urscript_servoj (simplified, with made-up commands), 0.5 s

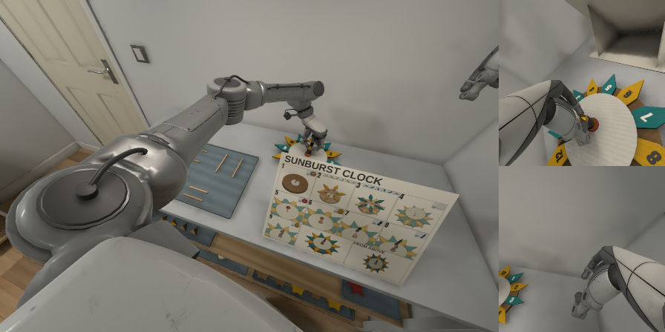R joints 100 53 -75 71 -97 71 -129, 759 -132 1264, 1 14 -99, 99 -10 0, 17, tips 16 28 122, 18 74 124, 7 47 80, -11 44 72. L joints 75 37 -75 52 124 -65 -73, 761 169 928, 0 0 -100, 0 100 0, 3, tips 17 -37 122, 19 -65 123, 7 -47 73, -11 -44 65. Torso joints 782. Base. Head 35 48. Camera 122 45 1478, 54 38 -75, 57 -82 0
right: servoj([1.7486, 0.9253, -1.3063, 1.2468, -1.7004, 1.2398, -2.2449])
right: rq_move(214)
right: set_thumb([0.016, 0.028, 0.122])
right: set_index([0.018, 0.074, 0.124])
right: set_middle([0.007, 0.047, 0.080])
right: set_ring([-0.011, 0.044, 0.072])
left: servoj([1.3103, 0.6445, -1.3134, 0.8993, 2.1613, -1.1290, -1.2664])
left: rq_move(247)
left: set_thumb([0.017, -0.037, 0.122])
left: set_index([0.019, -0.065, 0.123])
left: set_middle([0.007, -0.047, 0.073])
left: set_ring([-0.011, -0.044, 0.065])
set_torso([0.782])
set_base([0.000, 0.000, 0.0000])
set_head([0.6115, 0.8405])

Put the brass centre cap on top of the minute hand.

right: servoj([1.7482, 0.9243, -1.3062, 1.2445, -1.7000, 1.2395, -2.2463])
right: set_index([0.017, 0.073, 0.123])
right: set_middle([0.006, 0.047, 0.080])
right: set_ring([-0.011, 0.043, 0.072])
left: servoj([1.3083, 0.6400, -1.3123, 0.8922, 2.1592, -1.1289, -1.2698])
left: rq_move(243)
left: set_thumb([0.017, -0.036, 0.122])
left: set_index([0.019, -0.066, 0.123])
left: set_middle([0.007, -0.047, 0.072])
set_base([0.000, 0.000, 0.0001])
set_head([0.6131, 0.8407])
